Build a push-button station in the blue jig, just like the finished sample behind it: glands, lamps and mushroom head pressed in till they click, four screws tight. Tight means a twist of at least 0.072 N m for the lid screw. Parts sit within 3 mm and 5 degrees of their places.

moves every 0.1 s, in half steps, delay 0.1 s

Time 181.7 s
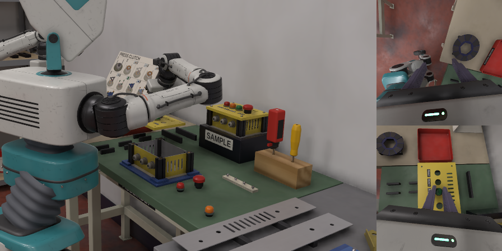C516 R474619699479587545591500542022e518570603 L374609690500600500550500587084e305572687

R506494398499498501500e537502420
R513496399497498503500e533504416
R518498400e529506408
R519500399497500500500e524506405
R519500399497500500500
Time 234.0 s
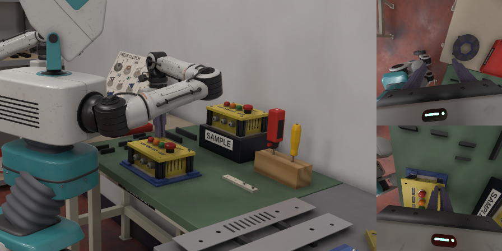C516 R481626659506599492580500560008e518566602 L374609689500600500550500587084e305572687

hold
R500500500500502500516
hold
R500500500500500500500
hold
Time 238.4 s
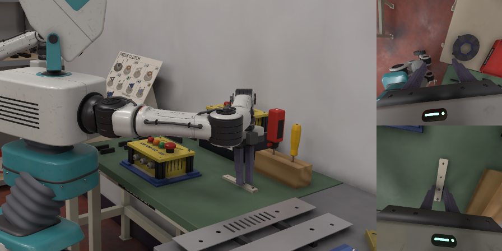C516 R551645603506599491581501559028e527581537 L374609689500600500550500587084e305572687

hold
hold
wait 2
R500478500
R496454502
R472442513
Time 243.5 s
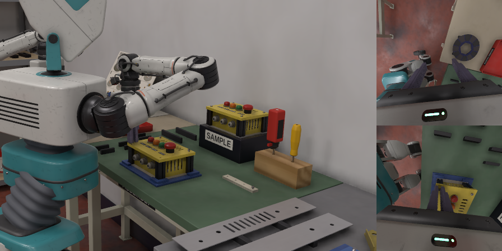C516 R458627642506600492580500559008e515558603 L374609689500600500550500587084e305572687

hold
hold
R500500500
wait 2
R505478494
R518458484
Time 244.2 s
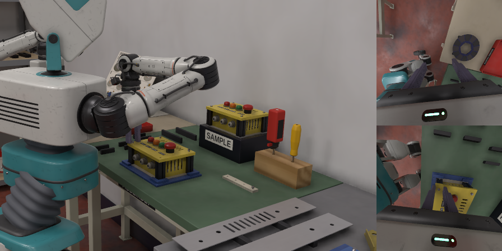C516 R458627642506599492580500559024e515558603 L374609689500600500550500587084e305572687

R541462464e526484445
R562474446500500500503e540494420
R573480437
R575480435
R575482438
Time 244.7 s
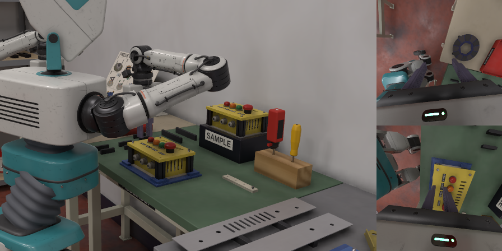C516 R471618631505600492580500559026e523557586 L374609689500600500550500587084e305572687

R576488440
R581496444
R584502449
R586510453e503530413
R588516456
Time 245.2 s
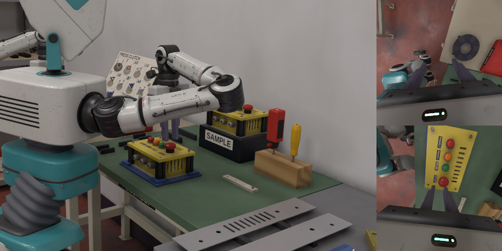C516 R493615615505600493580500559027e529565559 L374609689500600500550500587084e305572687

R590522463
R589528467
R591534472
R591536474
R589540476
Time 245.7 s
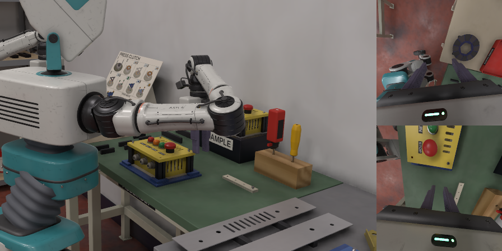C516 R518622605505600492580501559027e528575539 L374609689500600500550500587084e305572687

R590542479
R590542481
R588542480
R585542480
R580538483
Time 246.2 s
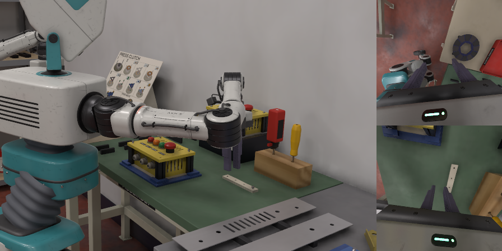C516 R542633598505600492580501559027e525580531 L374609689500600500550500587084e305572687

R563530487
R542520492
R521510498
R507502501500500497500
hold
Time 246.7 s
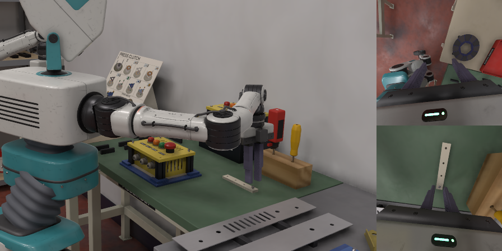C516 R557640595505600492580501559027e525581531 L374609689500600500550500587084e305572687

hold
hold
R501512501
R501522501
R500524500
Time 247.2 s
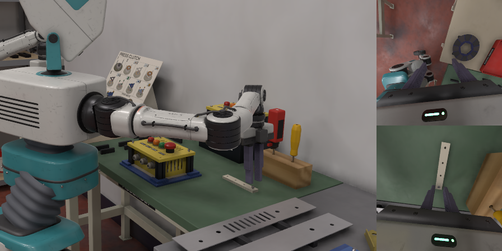C516 R557641595506599492580500559027e525581531 L374609689500600500550500587084e305572687

R500520500
hold
hold
R499500501500500500473
hold
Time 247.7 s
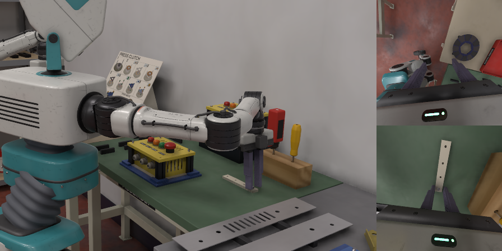C516 R557645595506599491580500559027e525582531 L374609689500600500550500587084e305572687

hold
hold
hold
hold
hold
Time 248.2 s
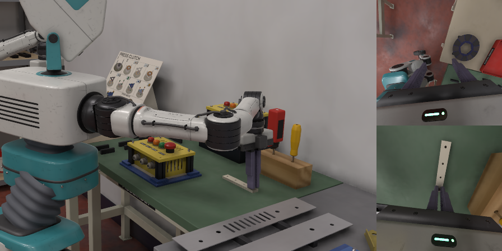C516 R557645595506599491580500559008e525582531 L374609689500600500550500587084e305572687

hold
R496482502
R487464502500502500500
R459456506500506500500
R435454512500510500500
R424454512499510501500
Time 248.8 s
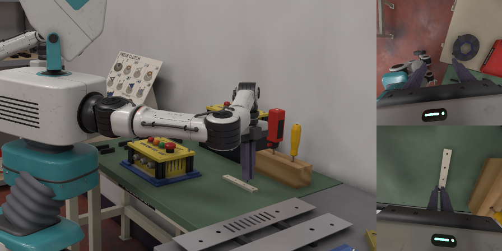C516 R550638596507599492582499557008e525581531 L374609689500600500550500587084e305572687

R418454512499510501500
R414456514499512501500
R413458516500512503500e505482518
R413464516500512503500e505476521
R410472516499512501500
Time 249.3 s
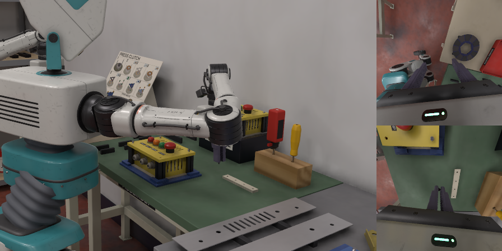C516 R527625600506599491588499548008e526578533 L374609689500600500550500587084e305572687

R407480516499514501500
R404488516500514503500
R404498516500512503500
R406504517500512503500
R409508517500514503500
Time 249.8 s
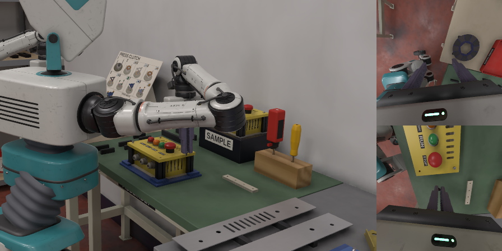C516 R502622605505599490593499537008e528572543 L374609689500600500550500587084e305572687

R413508516500512503500
R433506512500508503500e501476547
R455506508500506503500
R476504505
hold
